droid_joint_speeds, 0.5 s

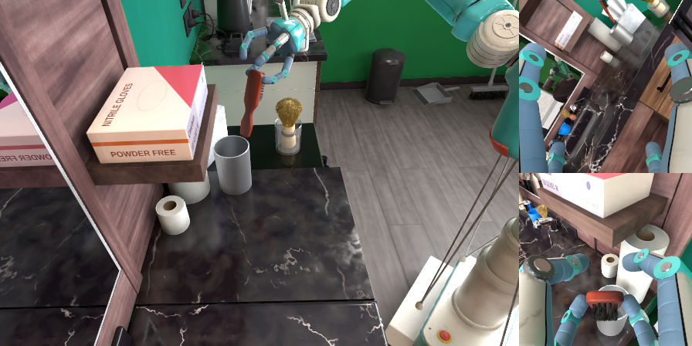R joints 57 127 -71 109 -58 3 -54, 460 -615 293, 94 -7 -32, -27 -70 -66, 48, tips 0 -29 123, 30 0 123, 0 32 123, -33 0 123. L joints 24 18 -1 133 -102 73 -116, 382 78 231, 27 -96 -12, -96 -25 -13, 126, tips 0 73 123, 73 0 123, 0 -73 123, -73 0 123. Torso joints 461. Camera 940 -159 605, -53 -51 -68, -66 75 -5

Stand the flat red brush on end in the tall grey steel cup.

[0.46, -0.04, -0.52, 0.00, -0.11, -0.21, -0.05, 0.74, 0.000, 0.000, 0.000, 0.000, 0.000, 0.000, 0.000, -0.005, 0.000, 0.006, 0.000, -0.002, 0.00, 0.00, 0.00, 0.00, 0.00, 0.00, 0.00, 0.00, 0.000, 0.000, 0.000, 0.000, 0.000, 0.000, 0.000, 0.000, 0.000, 0.000, 0.000, 0.000, 0.000]
